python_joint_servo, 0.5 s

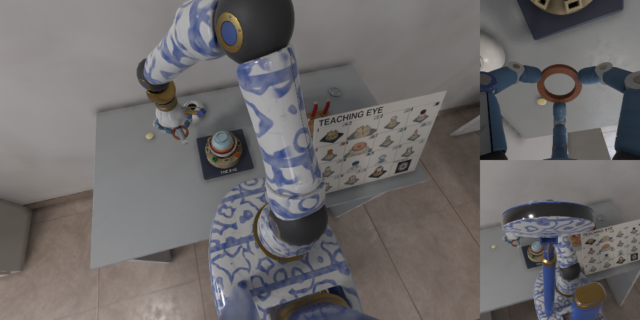R joints -9 31 27 108 -20 45 -85, 445 223 137, 1 0 -100, -67 74 -1, 49, tips 0 -33 137, 28 16 134, -28 16 134. Torso joints 579. Base. Head -15 64. Camera 0 135 762, 42 -11 -90, -26 -97 0
arm.servo_j([-0.161, 0.539, 0.466, 1.885, -0.348, 0.785, -1.486])
arm.gripper.move(0.049)
arm.move_thumb(0.000, -0.033, 0.137)
arm.move_index(0.028, 0.016, 0.134)
arm.move_middle(-0.028, 0.016, 0.134)
torso.move(0.579)
base.move(0.000, 0.000, 0.000)
head.move(-0.262, 1.116)

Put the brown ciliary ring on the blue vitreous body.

arm.servo_j([0.146, 0.338, 0.495, 2.175, -0.259, 0.689, -1.774])
arm.gripper.move(0.034)
arm.move_thumb(0.000, -0.027, 0.134)
arm.move_index(0.020, 0.011, 0.131)
arm.move_middle(-0.020, 0.011, 0.131)
head.move(-0.261, 1.115)
